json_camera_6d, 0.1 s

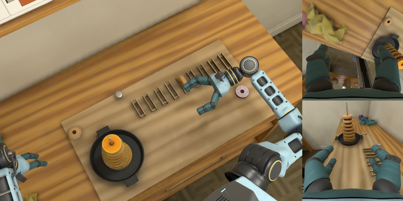R 154 -7 1337, -86 50 12, -43 -82 37, 88, tips 19 -52 131, 19 52 131, -19 52 132, -19 -52 131. L -381 229 1120, 2 39 92, 62 -72 29, 112, tips 19 66 131, 19 -66 131, -19 -66 131, -19 66 131. Base. Camera 1408, -2 -39 -92
{"right": {"position": [0.154, -0.007, 1.337], "rotation": [-0.283, -0.267, -0.921, -0.431, -0.823, 0.371], "gripper": 0.088, "thumb": [0.019, -0.052, 0.131], "index": [0.019, 0.052, 0.131], "middle": [-0.019, 0.052, 0.132], "ring": [-0.019, -0.052, 0.131]}, "left": {"position": [-0.381, 0.229, 1.120], "rotation": [-0.782, -0.568, 0.256, 0.623, -0.725, 0.294], "gripper": 0.112, "thumb": [0.019, 0.066, 0.131], "index": [0.019, -0.066, 0.131], "middle": [-0.019, -0.066, 0.131], "ring": [-0.019, 0.066, 0.131]}, "base": [0.000, 0.000, 0.000]}

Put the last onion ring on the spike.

{"right": {"position": [0.220, -0.024, 1.374], "rotation": [-0.359, -0.262, -0.896, -0.349, -0.853, 0.389], "gripper": 0.088, "thumb": [0.019, -0.052, 0.131], "index": [0.019, 0.052, 0.131], "middle": [-0.019, 0.052, 0.131], "ring": [-0.019, -0.051, 0.132]}, "left": {"position": [-0.381, 0.229, 1.120], "rotation": [-0.782, -0.569, 0.255, 0.623, -0.725, 0.294], "gripper": 0.112, "thumb": [0.019, 0.066, 0.131], "index": [0.019, -0.066, 0.131], "middle": [-0.019, -0.066, 0.131], "ring": [-0.019, 0.066, 0.131]}, "base": [0.000, 0.000, 0.000]}
